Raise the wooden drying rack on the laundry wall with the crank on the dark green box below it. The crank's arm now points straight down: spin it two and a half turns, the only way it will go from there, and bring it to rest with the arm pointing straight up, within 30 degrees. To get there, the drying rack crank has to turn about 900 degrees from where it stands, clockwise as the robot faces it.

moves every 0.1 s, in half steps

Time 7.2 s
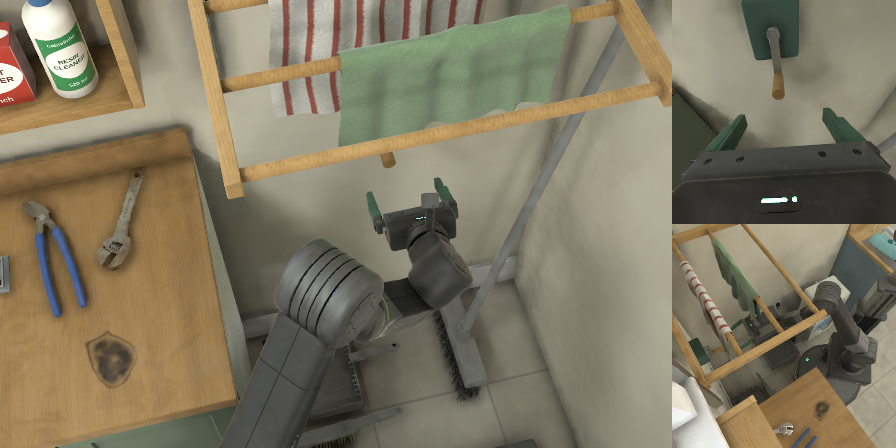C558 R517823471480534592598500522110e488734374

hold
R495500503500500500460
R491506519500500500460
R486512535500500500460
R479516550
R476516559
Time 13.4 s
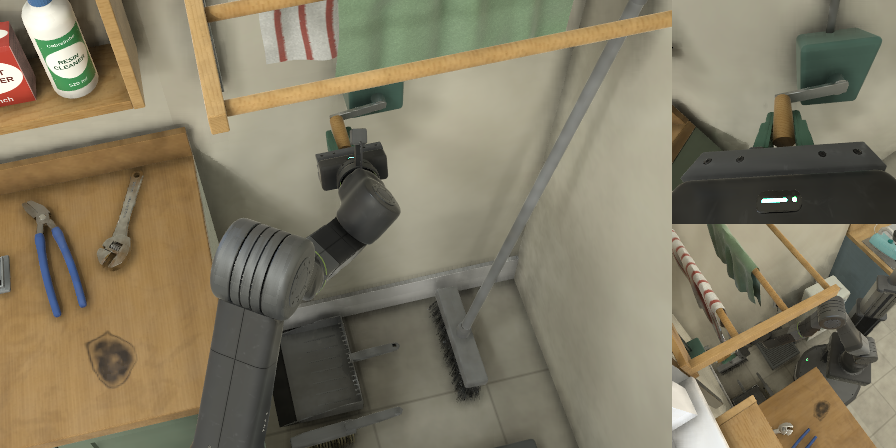C558 R490809493479535591598502522024e469730380

R515390504
R541394510
R560412516
R580430519
R592454523
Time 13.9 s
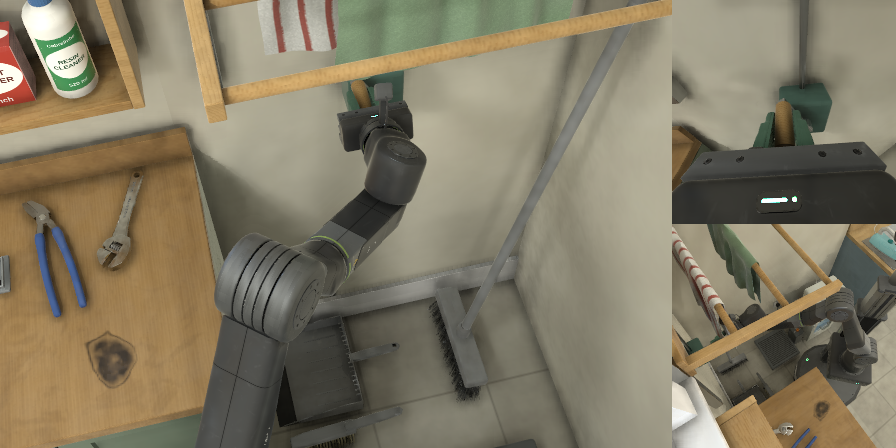C558 R502787496479535591598501522024e472726372

R601482524
R598504521
R593532520
R580550516
R566570514
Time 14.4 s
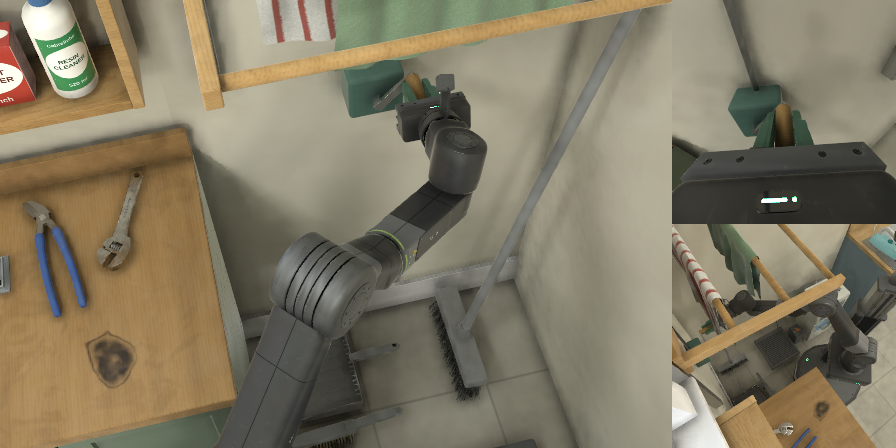C558 R524792501479535591597501522023e487737378

R551584510
R528600505
R507608500
R480612492
R457606489
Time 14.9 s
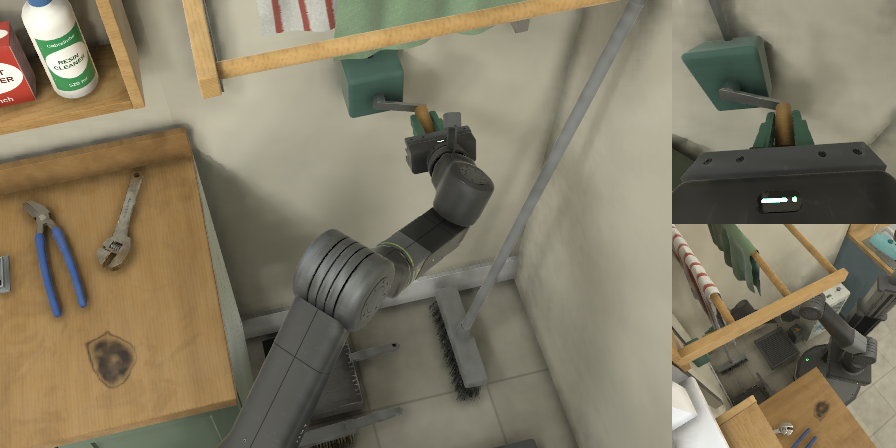C558 R526815501479533592598501522024e492747385

R437592484
R424576480
R412554477
R405532477
R405504477
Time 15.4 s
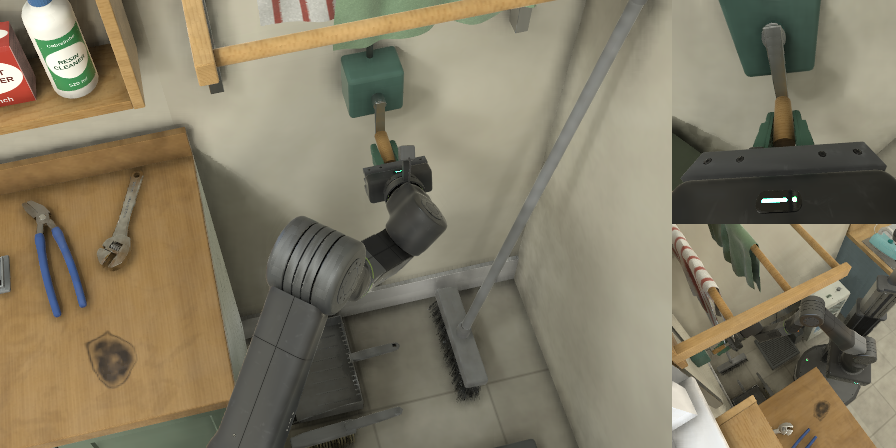C558 R507828497479533592598501522024e484745390

R403482478
R413456481
R424436483
R443416489
R465406493
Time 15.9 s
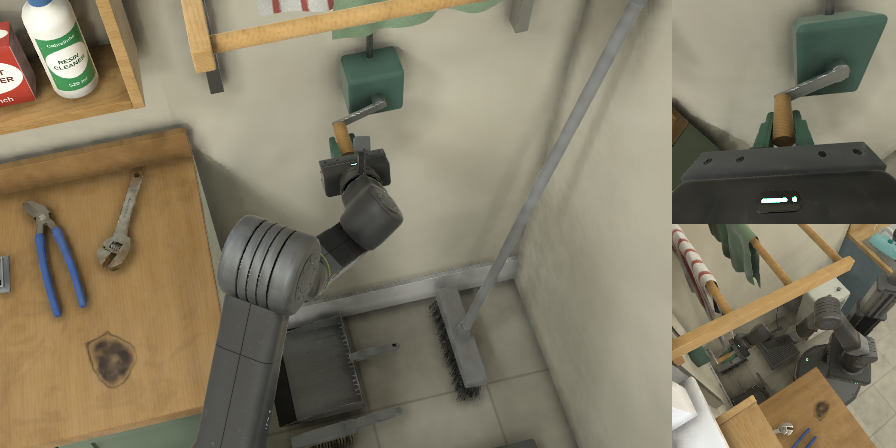C558 R490814493479535591598502522023e470733383

R489394498
R514390502
R541394510
R559410514
R574430518
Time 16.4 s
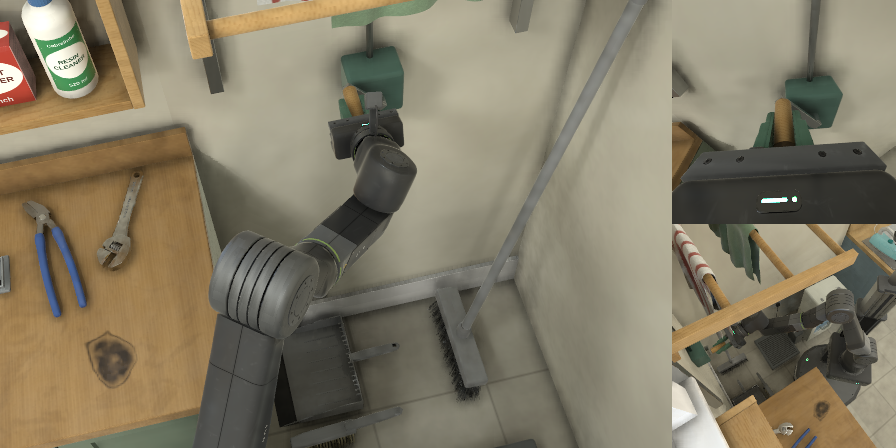C558 R498790495479535591598501522024e471725372

R580454519
R570474516
R547492511
R526500506
R514502502
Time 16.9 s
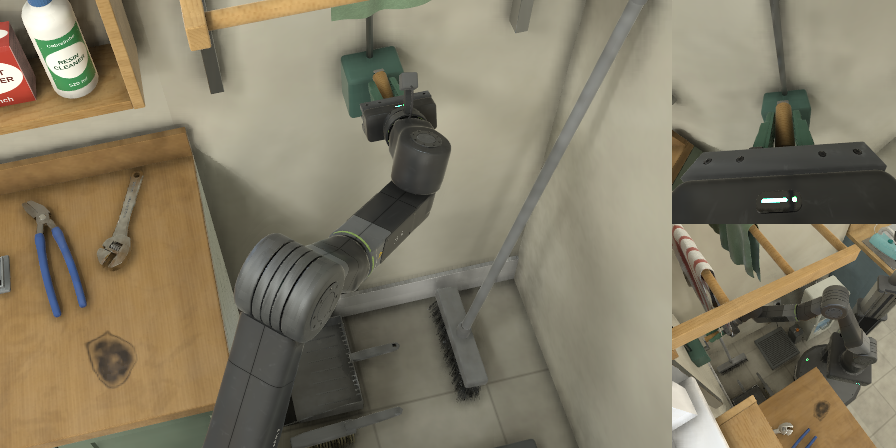C558 R509785497479535591598501522024e478728373

hold
R504504502
hold
R503504500500500497526
R500502500
R497500500500500497531
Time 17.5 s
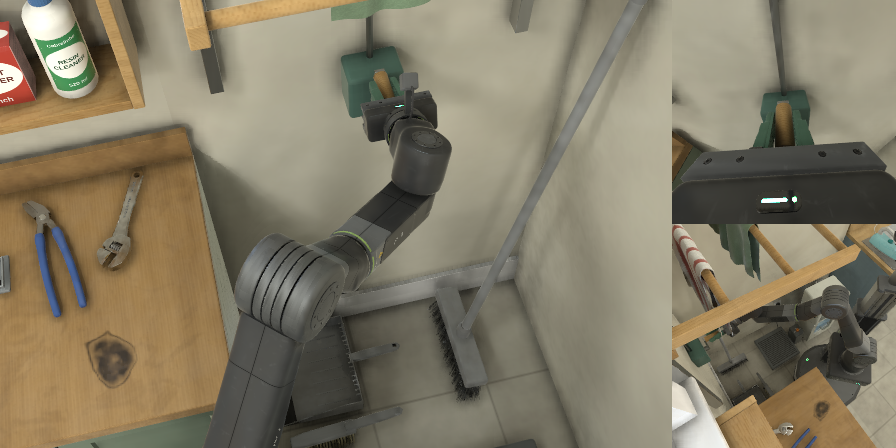C558 R509785497479535591598501522024e478728373

hold
hold
hold
R500498493500500500540
R504498468500500500540
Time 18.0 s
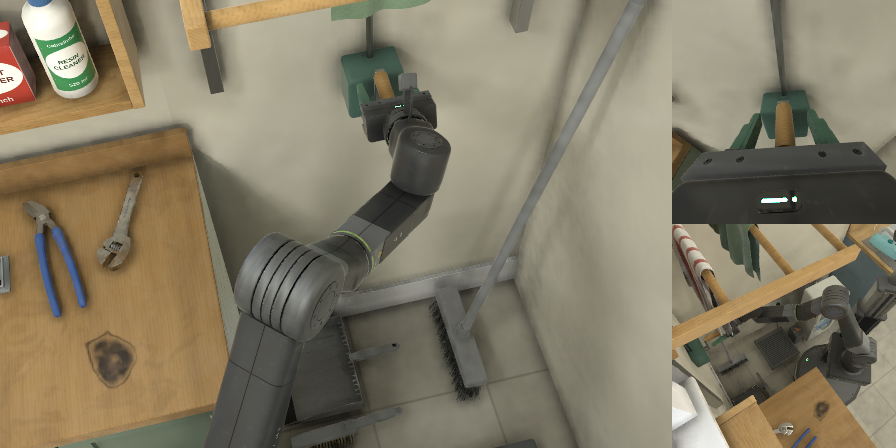C558 R509785497479535592598500522076e477728373

R510498439500500500534
R518496411
R521498399
R521500392
R519500396
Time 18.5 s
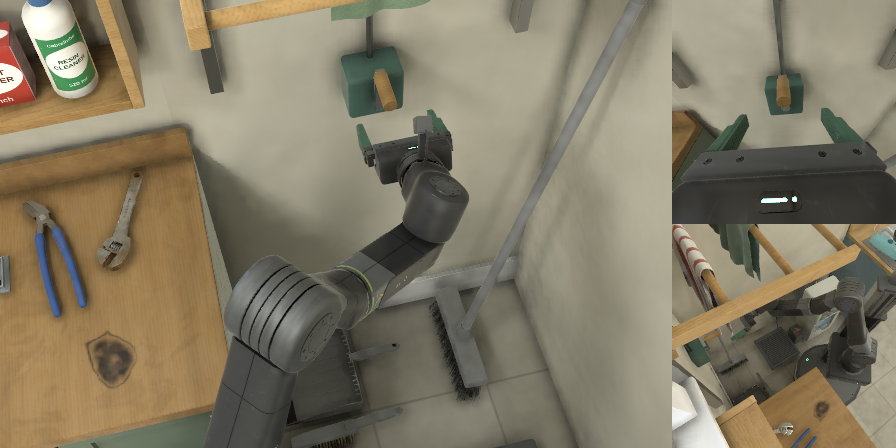C558 R514785474480534592598500522110e476720359

R516498415
R511500440
R504502470
hold
hold
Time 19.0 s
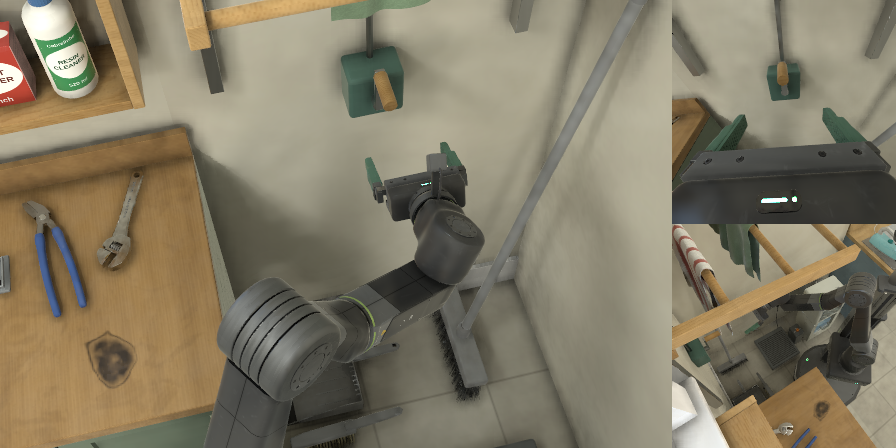C558 R517785461480535592598500522110e476716352

hold
hold
R499498498
hold
hold
